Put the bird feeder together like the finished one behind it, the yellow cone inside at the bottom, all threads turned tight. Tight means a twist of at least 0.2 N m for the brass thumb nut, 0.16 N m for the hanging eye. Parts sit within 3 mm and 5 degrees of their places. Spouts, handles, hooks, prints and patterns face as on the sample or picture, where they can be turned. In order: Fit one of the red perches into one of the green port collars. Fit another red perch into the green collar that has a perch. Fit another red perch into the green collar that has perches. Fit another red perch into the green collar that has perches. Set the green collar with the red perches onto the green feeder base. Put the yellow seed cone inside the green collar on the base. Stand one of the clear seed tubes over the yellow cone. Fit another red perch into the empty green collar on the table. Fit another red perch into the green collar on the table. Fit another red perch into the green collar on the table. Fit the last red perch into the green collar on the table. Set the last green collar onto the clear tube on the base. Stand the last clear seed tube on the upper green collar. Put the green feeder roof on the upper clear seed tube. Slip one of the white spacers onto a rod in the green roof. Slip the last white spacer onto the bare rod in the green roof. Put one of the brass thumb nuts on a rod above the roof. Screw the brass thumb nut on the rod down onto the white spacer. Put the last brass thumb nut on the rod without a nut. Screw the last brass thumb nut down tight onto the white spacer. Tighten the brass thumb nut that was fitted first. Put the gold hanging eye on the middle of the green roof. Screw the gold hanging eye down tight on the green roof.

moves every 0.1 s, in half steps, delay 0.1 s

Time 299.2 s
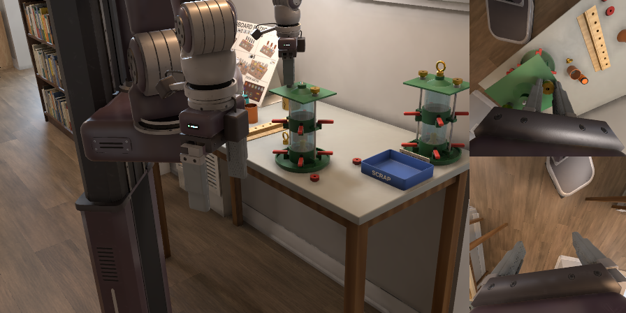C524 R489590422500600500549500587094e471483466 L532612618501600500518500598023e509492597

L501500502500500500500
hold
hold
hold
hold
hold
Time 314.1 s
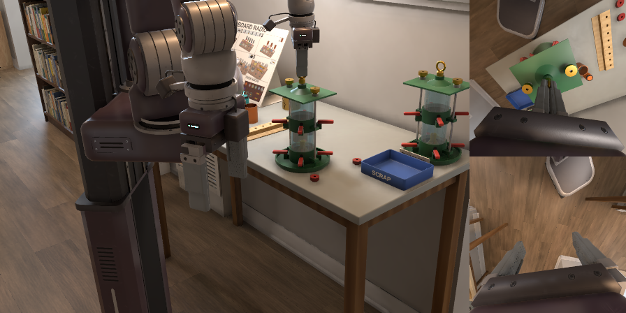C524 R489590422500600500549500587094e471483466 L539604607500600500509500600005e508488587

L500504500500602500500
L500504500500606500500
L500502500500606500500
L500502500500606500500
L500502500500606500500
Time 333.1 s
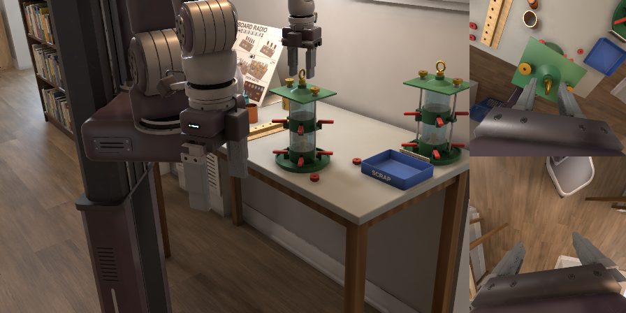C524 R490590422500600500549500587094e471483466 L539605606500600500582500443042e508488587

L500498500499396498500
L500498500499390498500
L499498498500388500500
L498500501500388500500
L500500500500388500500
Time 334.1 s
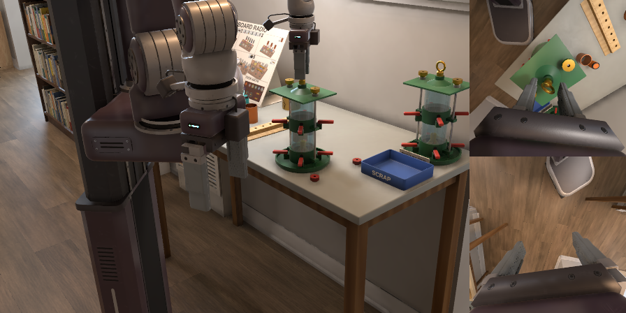C524 R490590422500600500549500587094e471483466 L539605606500600500521500598042e508488587

L500498500500388500500
L500498500500388500500
L500498500499388498500
L499500498499388498500
L497500499500386500500
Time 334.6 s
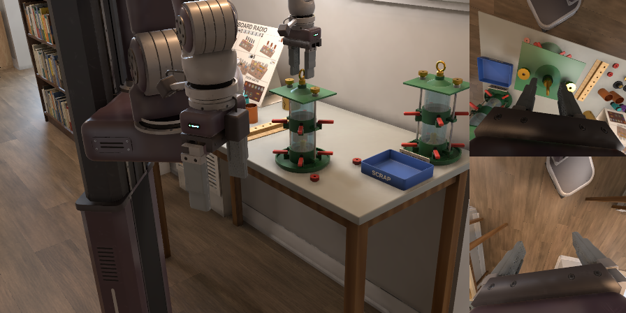C524 R490590422500600500549500587094e471483466 L540605606500600500427500568042e508488587

L498498501500388500500
L500498500500388500500
L500498500499388498500
L500500500499388498500
L500500500500388500500
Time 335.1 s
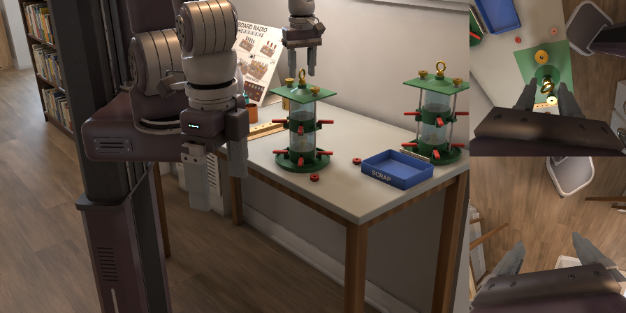C524 R490590422500600500549500587094e471483466 L539605606500600500404500471042e508488587

L500498500500386500500
L500498500500386500500
L497498499500388500500
L497500499500396500500
L500498500500408500500
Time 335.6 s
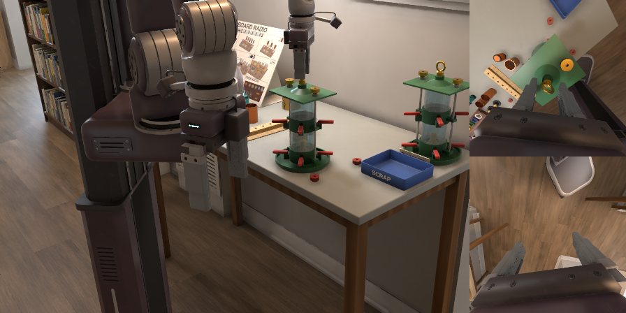C524 R490590422500600500549500587094e471483466 L539605606499600500477500403042e508488587

L500498500500440500500
L500500500502474499500
L500500500
L500498500500500500460
L500498500500502500460
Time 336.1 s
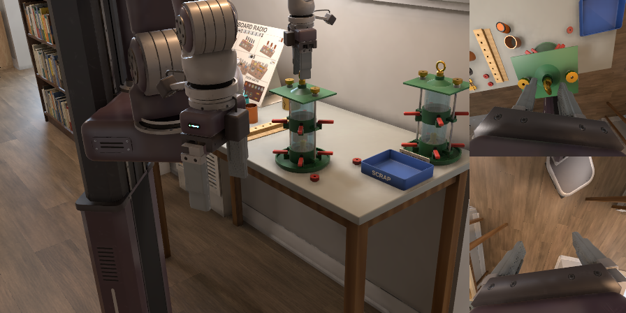C524 R490590422500600500549500587094e471483466 L539605606500600500524500403042e508488587

L498500501500502500460
hold
hold
L499500498500524500500
L499500498500558500500
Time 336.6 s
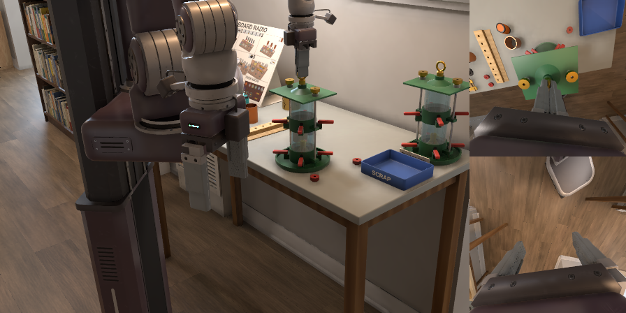C524 R490590422500600500549500587094e471483466 L540604606500600500523500403005e508488587

L499500498500588500500
L499500498500604500500
L497500499500610500500
L497500499500612500500
L499500498500612500500
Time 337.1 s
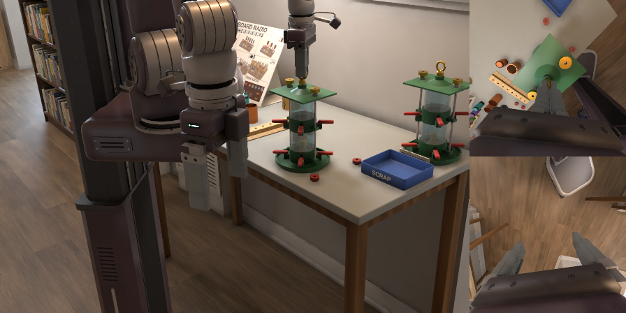C524 R490590422500600500549500587094e471483466 L540605606500600500447500415005e508488587

L499500498500612500500
L497500499501614502500
L497500499501614502500
L497500499501612502500
L497500499500612500500
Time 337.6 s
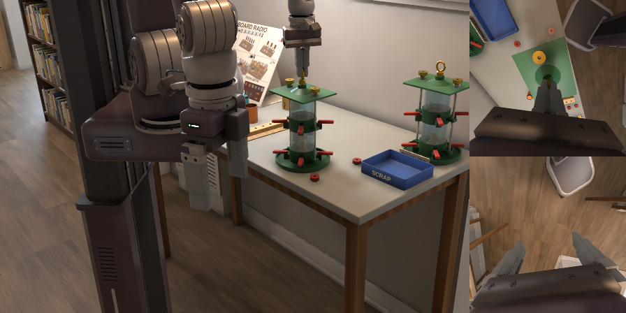C524 R490590422500600500549500587094e471483466 L540605607500600500400500503005e508488587

L497500499500614500500
L497500499501614502500
L497500499500612500500
L497500499500612500500
L497500499500612500500
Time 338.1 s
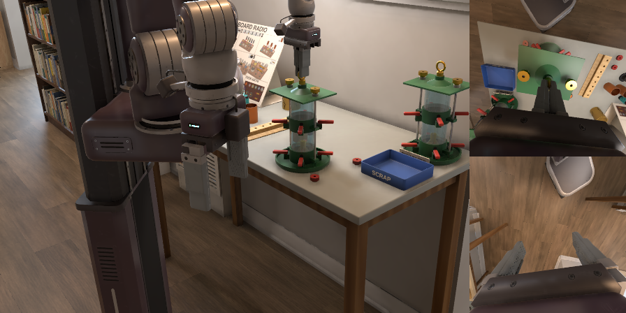C524 R490590422500600500549500587094e471483466 L540605606500600500452500588005e508488587

L497500499500614500500
L497500499500612500500
L497500499500612500500
L497500499500612500500
L497500499500614500500
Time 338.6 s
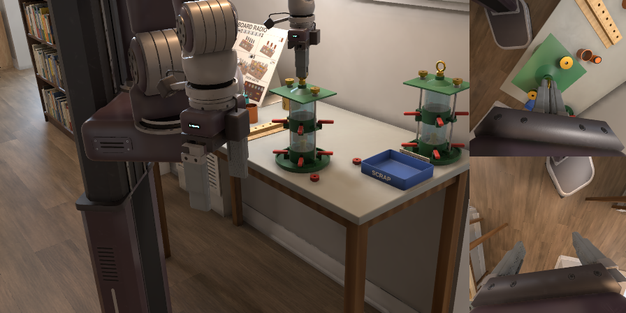C524 R490590422500600500549500587094e471483466 L540605606500600500551500586005e508488587

L497500499500614500500
L497500499500612500500
L497502499500612500500
L497502499500612500500
L497502499500604500500
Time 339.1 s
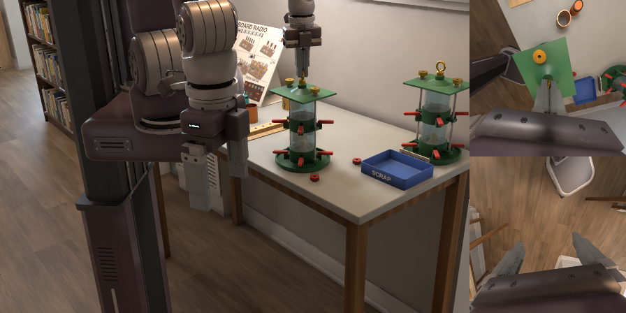C524 R490590422500600500549500587094e471482466 L540605606500600500600500499005e508488587

L497502499500592500500
L497502499500562500500
L497502499500528500500
hold
hold
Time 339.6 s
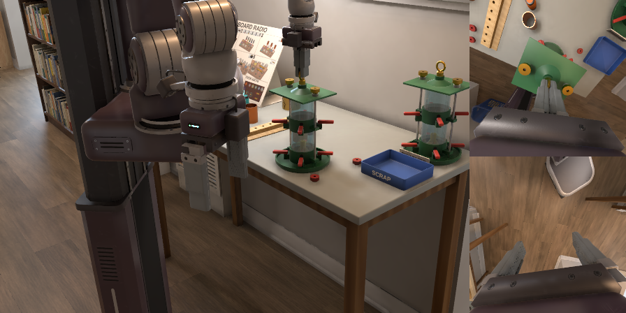C524 R490590422500600500549500587094e471483466 L540605606500600500578500437005e508488587

L500498500500500500500
hold
hold
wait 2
L500498500500500500537
hold
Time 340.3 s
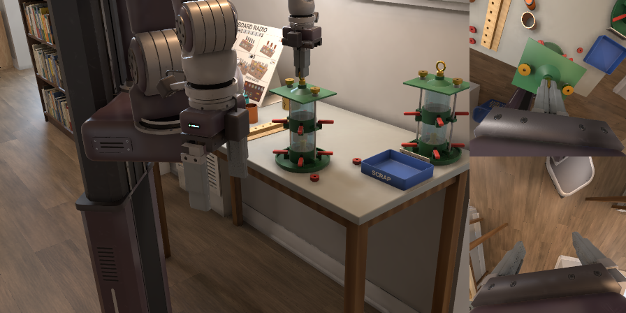C524 R490590422500600500549500587094e471483466 L540605606500600500577500436006e508488587

hold
L498500501
L498500501500480500500
L499500498500450500500
L499500498500424500500
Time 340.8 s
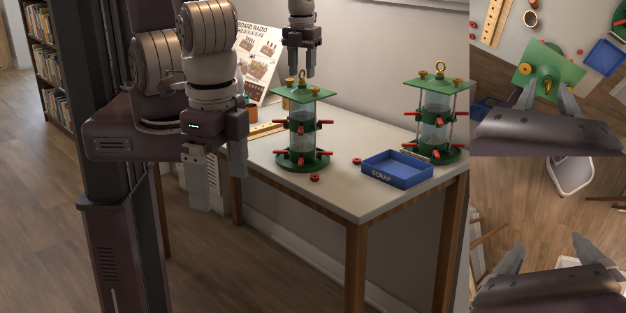C524 R490590422500600500549500587094e471483466 L539605606500600500583500445042e508488587

L500500500500408500500
L498500501500400500500
L500500500500398500500
L500498500500398500500
L500498500500396500500
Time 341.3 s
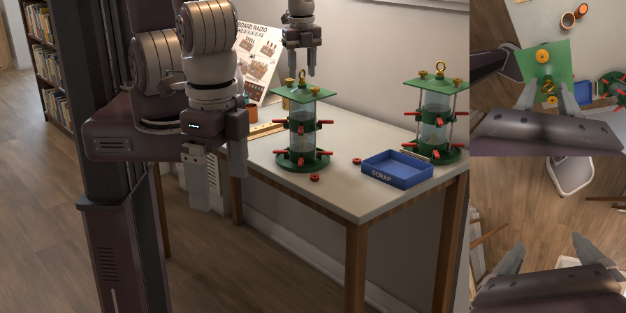C524 R490590422500600500549500587094e471483466 L540605606500600500596500528042e508488587

L498500501500396500500
L500500500500398500500
L500498500500398500500
L500498500500396500500
L497498499500402500500
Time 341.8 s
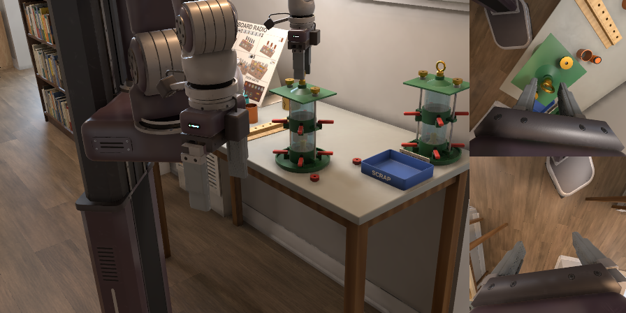C524 R490590422500600500549500587094e471483466 L540605606500600500532500595042e508488587

L497500499500414500500
L500500500500438500500
L500498500500470500500
L500498500
hold
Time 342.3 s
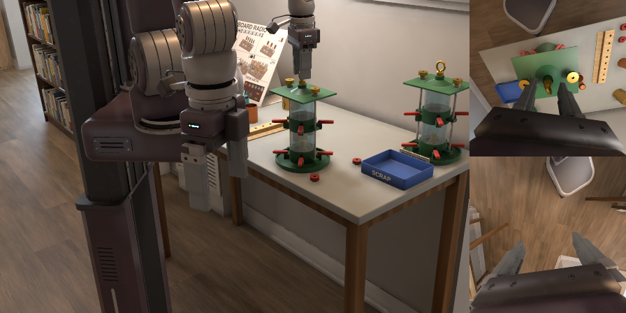C524 R490590422500600500549500587094e471483466 L540605606500600500477500597042e508488587

L500500500500500500460
L500500500500500500460
L500498500500500500460
L498498501500500500486
hold
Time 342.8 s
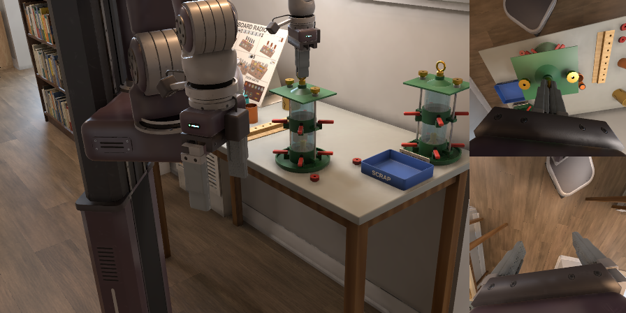C524 R490590422500600500549500587094e471483466 L540605606500600500477500597006e508488587

hold
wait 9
L498504501
L498508501500504500500
L498510501500522500500
L498510501500542500500
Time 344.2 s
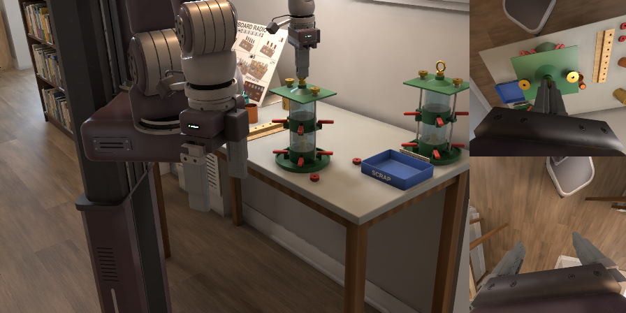C524 R489590422500600500549500587094e471482466 L540605606500600500480500598005e509488587

L498510501500556500500
L498510501500564500500
L498510501500562500500
L498510501500556500500
L498510501500554500500
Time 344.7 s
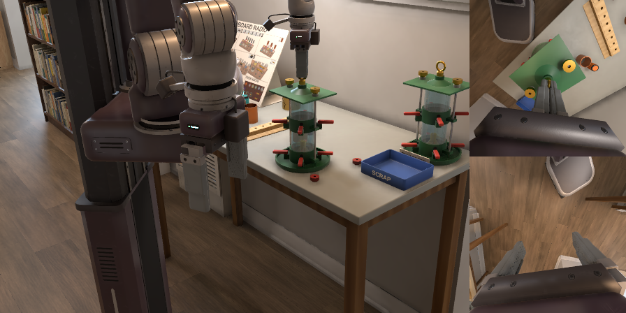C524 R489590422500600500549500587094e471483466 L540605606500600500531500595005e509488587

L498510501500552500500
L498510501500552500500
L498510501500554500500
L498510501500554500500
L498510501500550500500
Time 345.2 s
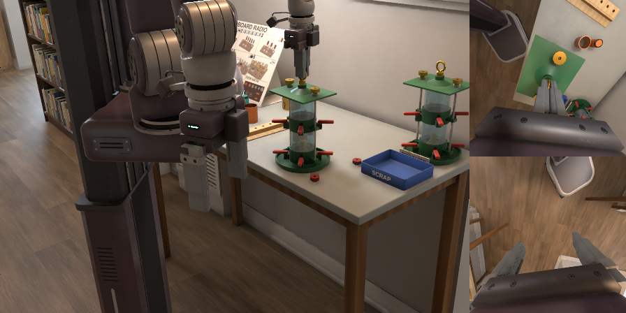C524 R489590422500600500549500587094e471483466 L540605606500600500571500570005e509488587

L498510501500532500500
hold
hold
L498504501501504502519
L498498501
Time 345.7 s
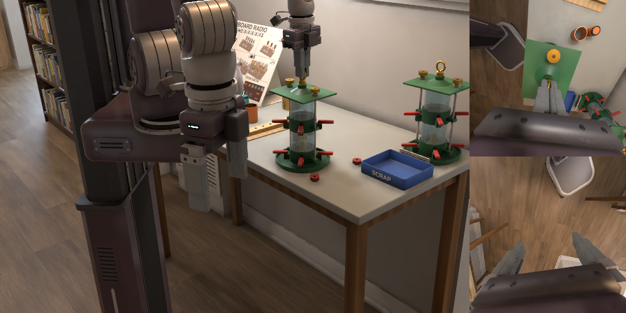C524 R489590422500600500549500587094e471483466 L540605606500600500582500557005e508488587

L498492501500502500500
L498484501
L498466501
L499450498
L498444494
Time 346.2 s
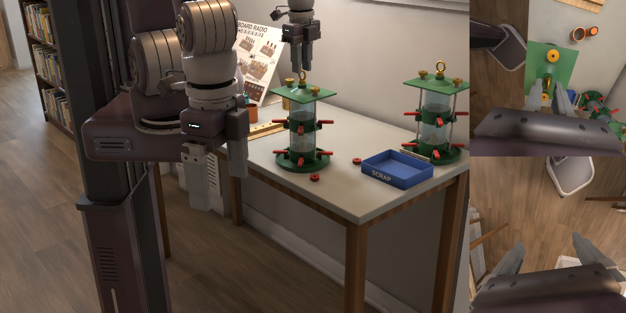C524 R490590422500600500549500587094e471483466 L539600607500600500583500556024e506486586

L497448484
L496468461
L494488435498500501536e481486472
L493494410
L491494398
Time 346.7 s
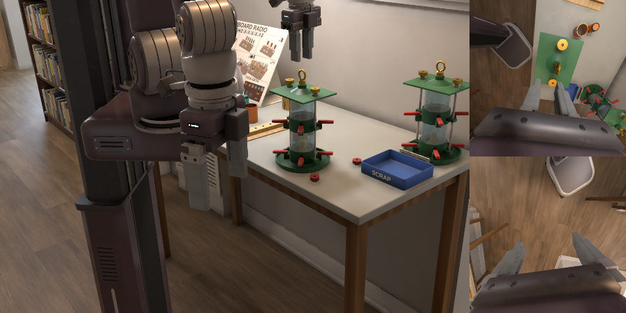C524 R489590422500600500549500587094e471482465 L538591596500600500583500556045e497481578

L490496407
L491496425
L494498454
L497498478
Le513494500
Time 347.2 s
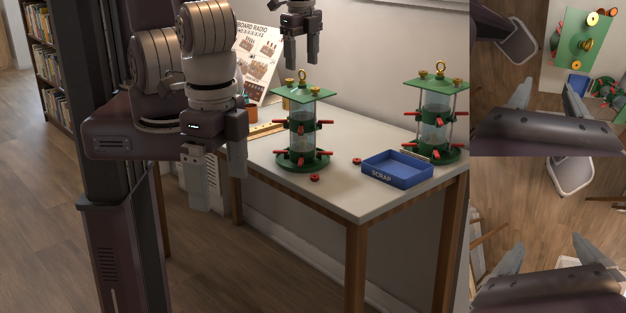C524 R489590422500600500549500587094e471482465 L536590577500600501583500556060e491480572

L501500497
hold
L500500500
hold
hold
L501500502
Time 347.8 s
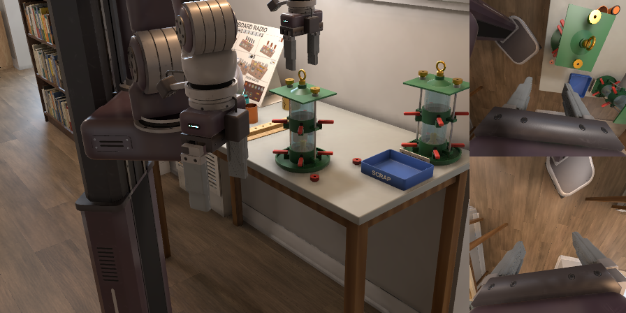C524 R489590422500600500549500587094e471482465 L536590577500600500583500556060e492479572

L503502501
hold
hold
hold
hold
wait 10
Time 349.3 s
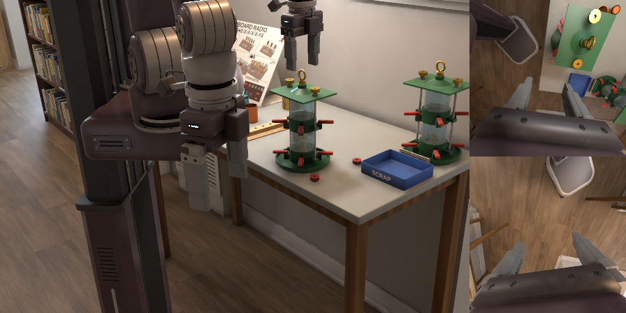C524 R489590422500600500549500587094e471482465 L536590577500600500583500556060e492479572

hold
hold
hold
hold
hold
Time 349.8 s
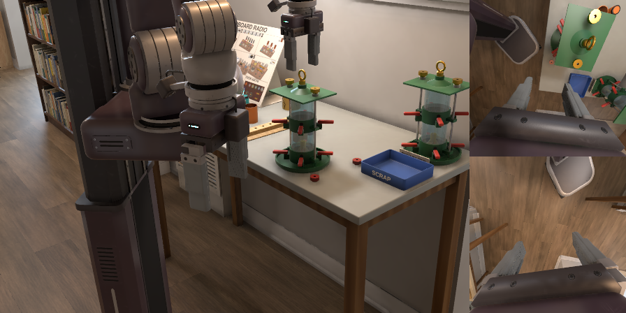C524 R489590422500600500549500587094e471482465 L536590577500600500583500556060e492479572

done
